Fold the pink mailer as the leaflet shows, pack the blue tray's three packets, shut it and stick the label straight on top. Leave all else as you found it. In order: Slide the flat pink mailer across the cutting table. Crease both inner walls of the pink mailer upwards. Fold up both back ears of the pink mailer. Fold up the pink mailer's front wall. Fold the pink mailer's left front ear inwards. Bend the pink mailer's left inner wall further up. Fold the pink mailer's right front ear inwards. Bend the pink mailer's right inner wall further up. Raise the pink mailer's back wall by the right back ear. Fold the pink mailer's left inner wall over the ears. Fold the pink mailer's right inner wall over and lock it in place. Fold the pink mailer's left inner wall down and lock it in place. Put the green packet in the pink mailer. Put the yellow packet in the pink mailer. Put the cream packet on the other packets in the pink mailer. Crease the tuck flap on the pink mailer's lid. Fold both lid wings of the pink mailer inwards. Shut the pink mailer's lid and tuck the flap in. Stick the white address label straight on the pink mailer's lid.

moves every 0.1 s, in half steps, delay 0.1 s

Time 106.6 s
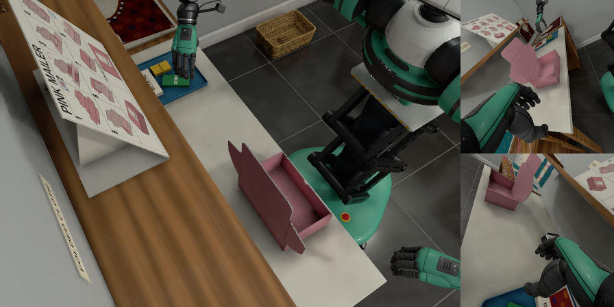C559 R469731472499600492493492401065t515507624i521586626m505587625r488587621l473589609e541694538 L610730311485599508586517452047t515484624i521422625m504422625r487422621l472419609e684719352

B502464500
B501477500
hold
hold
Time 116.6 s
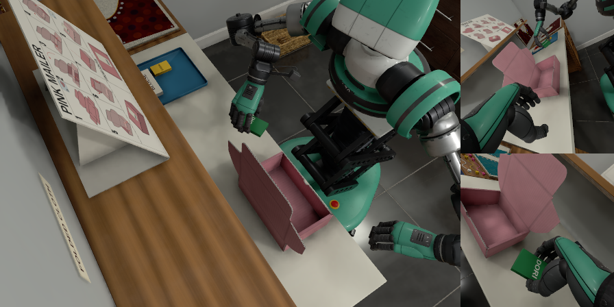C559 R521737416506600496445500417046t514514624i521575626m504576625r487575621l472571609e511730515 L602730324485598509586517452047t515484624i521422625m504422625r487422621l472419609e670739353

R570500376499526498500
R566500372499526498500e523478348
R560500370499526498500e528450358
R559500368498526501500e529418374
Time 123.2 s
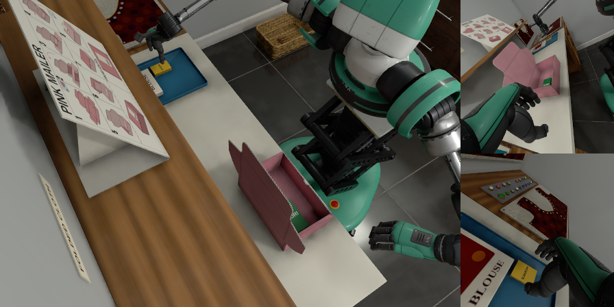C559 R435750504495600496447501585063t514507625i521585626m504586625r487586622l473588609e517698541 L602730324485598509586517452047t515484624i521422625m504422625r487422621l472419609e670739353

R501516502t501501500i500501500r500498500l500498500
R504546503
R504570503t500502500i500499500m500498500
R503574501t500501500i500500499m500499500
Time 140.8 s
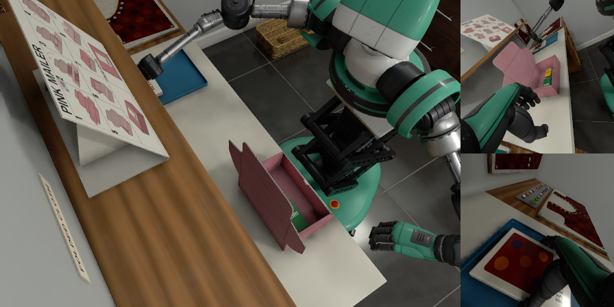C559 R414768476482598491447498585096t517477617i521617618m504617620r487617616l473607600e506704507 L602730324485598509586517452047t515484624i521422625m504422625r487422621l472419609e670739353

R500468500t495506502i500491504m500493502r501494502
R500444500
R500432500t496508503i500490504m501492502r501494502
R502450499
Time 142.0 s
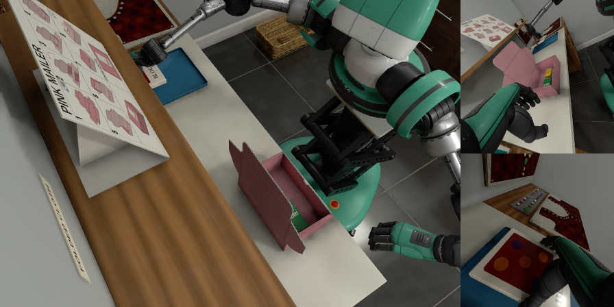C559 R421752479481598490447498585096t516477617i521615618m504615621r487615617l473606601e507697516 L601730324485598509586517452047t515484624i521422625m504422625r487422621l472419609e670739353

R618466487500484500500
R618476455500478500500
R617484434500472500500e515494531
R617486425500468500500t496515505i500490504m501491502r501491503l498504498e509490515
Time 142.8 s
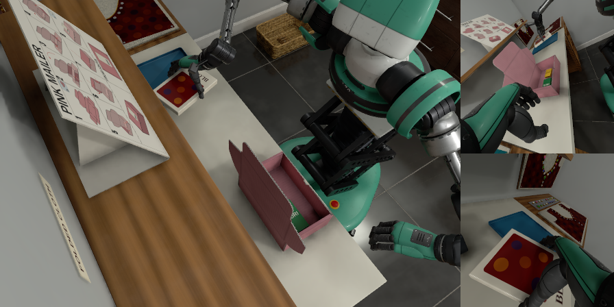C559 R468743460482597485422495562096t515476617i521615619m504615621r487614617l471608599e514692535 L602730324485598509586517452047t515484624i521422625m504422625r487422621l472419609e670739353

R618488422500466500500e487478459
R620488421501466502500
R620488421501468502500t496514505r501490503
R620488421503468501500
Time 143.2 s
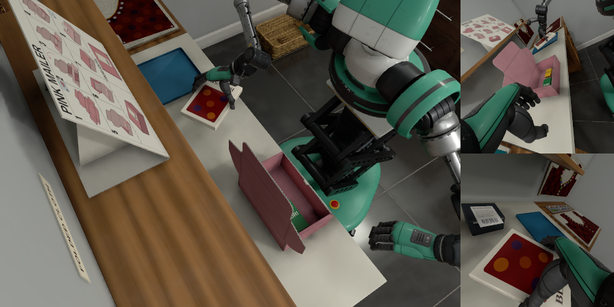C559 R491741444484597481410493543096t515476617i521615619m505615621r487614617l472608600e512689528 L602730324485598509586517452047t515484624i521422625m504422625r487422621l472419609e670739353

R617488420500468500500e486472414
R617488420501466502500e489470406
R614488418501466502500i500492503r501491503e497474395
R609492413501464502500e504478392
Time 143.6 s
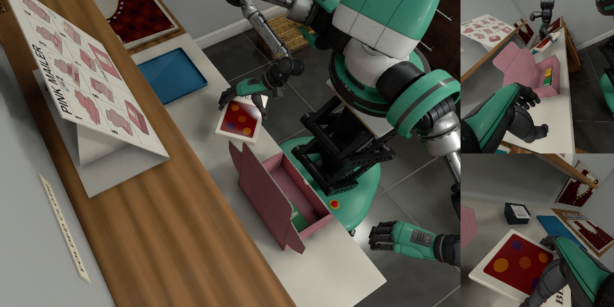C559 R514738428487597479403491522096t515475617i521615619m505614621r487614617l472607600e509684511 L602730324485598509586517452047t515484624i521422625m504422625r487422621l472419609e670739353

R597492401501460502500e511480393
R586496391501456502500l500499501e518486397
R572500382499454503500e521494404
R560502374499452503500e523498414
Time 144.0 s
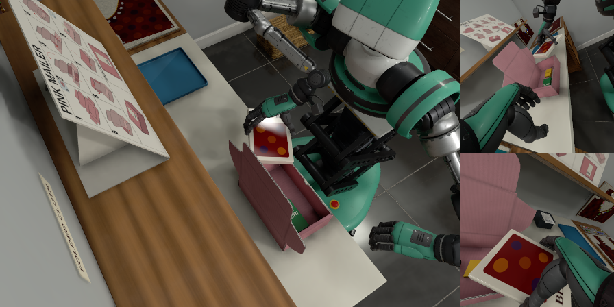C559 R534737407491597477401490494096t515475617i521615619m505614621r488614617l472607600e511680489 L602730324485598509586517452047t515484624i521422625m504422625r487422621l472419609e670739353

R554504371500450504500e525508422
R550504368500448504500t497514504i500493502m500493501l500498501e529512425
R534514376499454503500e524518438
R504532387497464504500e517526452
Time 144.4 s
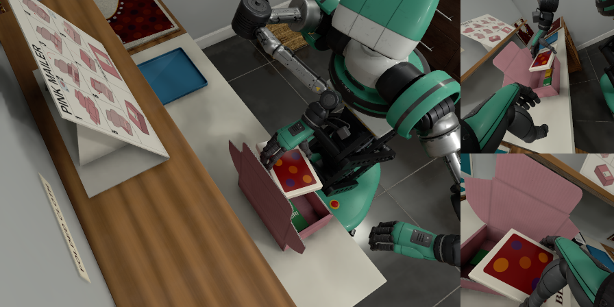C559 R545739381497597476409488461096t515476617i521615618m505615621r488614617l472606601e516681471 L602730324485598509586517452047t515484624i521422625m504422625r487422621l472419609e670739353

R484540419499476503500m500492502r501489504e509532467
R482524458498488501500e501518488
hold
Rt496511504i500492504m500491502r501487504
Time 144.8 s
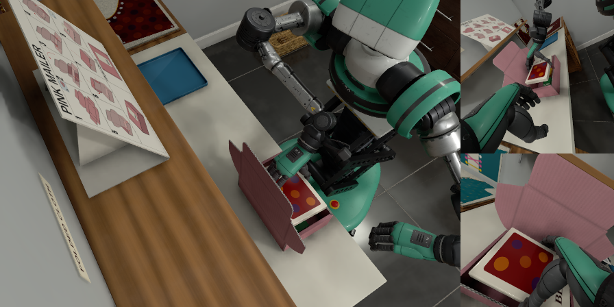C559 R544745368500597476415487448096t516477617i521616618m504615620r487615618l472606601e519685464 L602730324485598509586517452047t515484624i521422625m504422625r487422621l472419609e670739353

R499496503
hold
hold
hold
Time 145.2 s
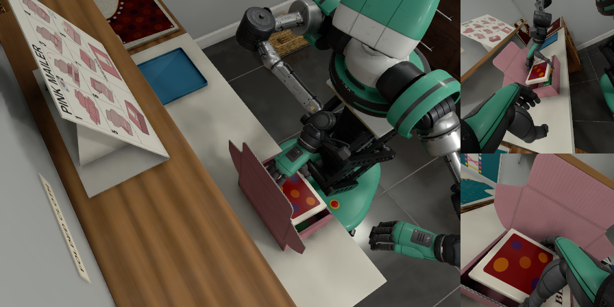C559 R544745368500597475415486449096t515476617i521615619m504614621r487614618l472605601e519685464 L602730324485598509586517452047t515484624i521422625m504422625r487422621l472419609e670739353

Rt496512504i500494502m501493501r501489504
R500498500
hold
Rr501487504
Rl500502499
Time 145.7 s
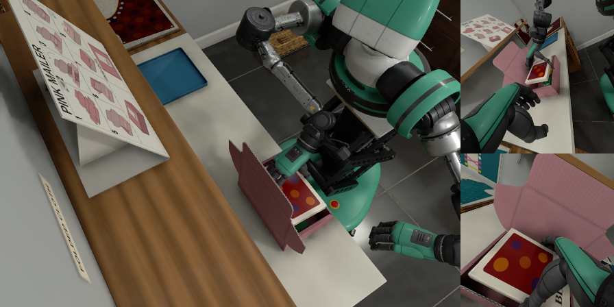C559 R543745368499597475415486449096t515476617i521615619m505614621r487614618l472605601e519685464 L602730324485598509586517452047t515484624i521422625m504422625r487422621l472419609e670739353

R498500501
R494510496
R488522493
R490530494
R492532497
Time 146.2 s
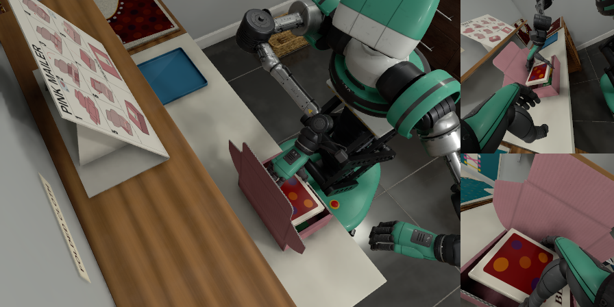C559 R542747367499597475415486449096t515476617i521615619m505614621r487614618l472607600e519687464 L602730324485598509586517452047t515484624i521422625m504422625r487422621l472419609e670739353

R497532499
R500534500
R501540502e501514493
R501546502e504516489
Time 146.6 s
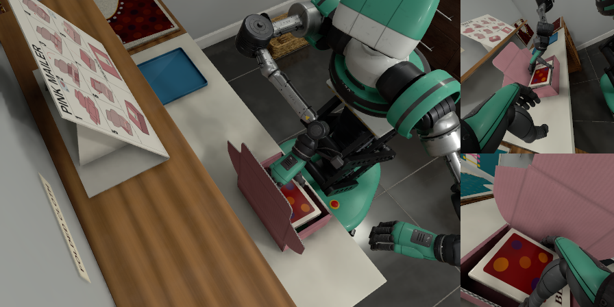C559 R541755367499597475415486449096t515476617i521615619m505614621r487614618l472607600e519690463 L602730324485598509586517452047t515484624i521422625m504422625r487422621l472419609e670739353

R503544501
R503540501
R501528502
hold
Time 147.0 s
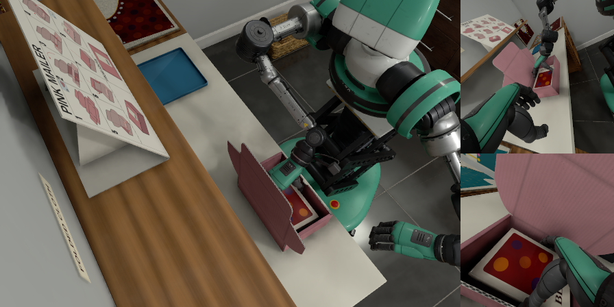C559 R542763367499597475415486449096t516476617i521615619m505614621r487614618l472607600e519694461 L602730324485598509586517452047t515484624i521422625m504422625r487422621l472419609e670739353

hold
R500504500t499506503i500497501m500496501r501493502
Rt499500500i500499500m499500500r500500501
Rt500499499i500501499m500501499r500501499l500501499
Rt500499499i500502499m500502499r500501499l500502498
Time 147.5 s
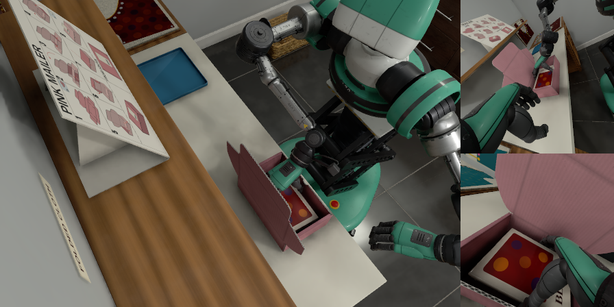C559 R542763367499597475415486449096t516475617i521616618m505615621r488616618l472607600e519695461 L602730324485598509586517452047t515484624i521422625m504422625r487422621l472419609e670739353

Rt498498498i500502499m500502498r500501499l500503498
Rt498497497i500502498m500503497r500501499l500503498
Rt499496497r500501499
Rt499495497
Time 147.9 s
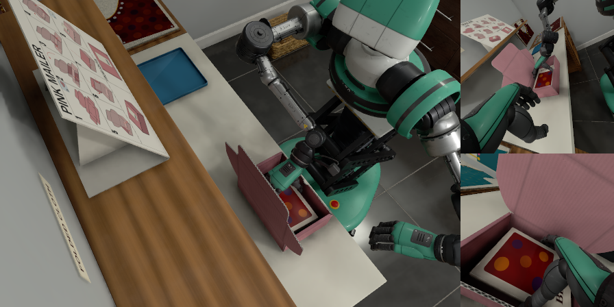C559 R542763367499597475415486449096t516476616i521619616m505617619r487618616l472611598e519695461 L602730324485598509586517452047t515484624i521422625m504422625r487422621l472419609e670739353

R500494500t499497498i500499501m499502499r500497501l500505496
R500482500t499498499i499500500m499501500l500501499
R498472501t500499499
R498464501r500499500
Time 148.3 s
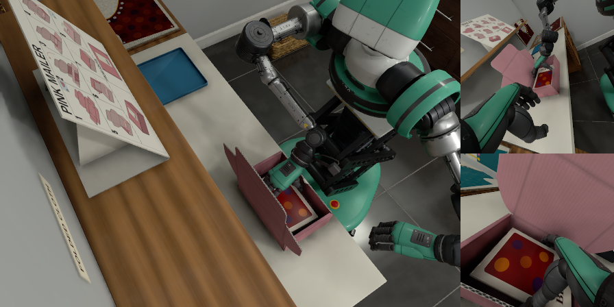C559 R542762366499597475415486449096t515475615i521619616m504618618r487618616l472613596e519695461 L602730324485598509586517452047t515484624i521422625m504422625r487422621l472419609e670739353

R498460501r500499500e501476506
R500454500i501500500r500503498l500504496
R500446500
R500438500
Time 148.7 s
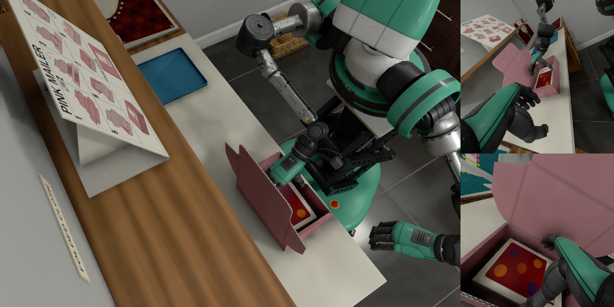C559 R541753367499597475415486449096t515475615i521619615m504617618r487618615l472614595e519690462 L602730324485598509586517452047t515484624i521422625m504422625r487422621l472419609e670739353

R510426506e502466510
R527418516t500500501i500499501m500502499l500499501e504456514
R541416525m500501499e508454512
R547412529e509456509
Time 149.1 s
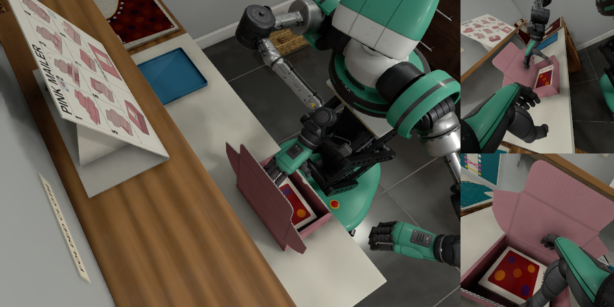C559 R545739368500597475415486449096t515475615i521619616m504619618r487619614l472615593e519684465 L602730324485598509586517452047t515484624i521422625m504422625r487422621l472419609e670739353

R537432522e510468506
R520464510e506480504
hold
R500500500
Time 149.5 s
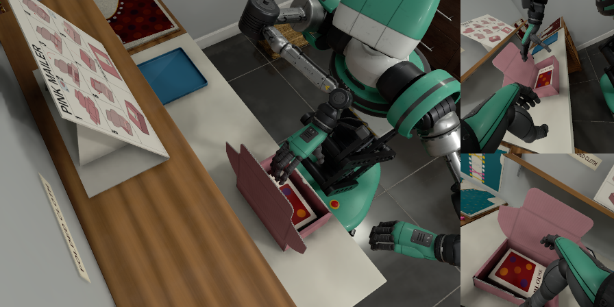C559 R551727372499597475415486449096t515475616i521618616m504619617r487619614l472615594e521677466 L602730324485598509586518452047t515484624i521422625m504422625r487422621l472419609e670739353

hold
hold
Rt500502501i500498502m500499501
Rt500505504i500495504m500496503r500498501l500499501
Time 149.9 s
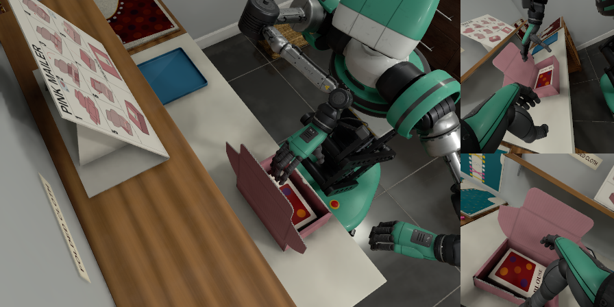C559 R551727372499597475415486449096t515475616i521618616m504619617r487619614l472615594e521677466 L602730324485598509586517452047t515484624i521422625m504422625r487422621l472419609e670739353

Rt500509505i500490506m500492505r500494504l500497503
Rt501510506i500492505m500494505r500492505l499495505
Rt501509504i500497502m500495504r500496504l499492506
Rt500506502i500495502m500494503r500494503l500494504
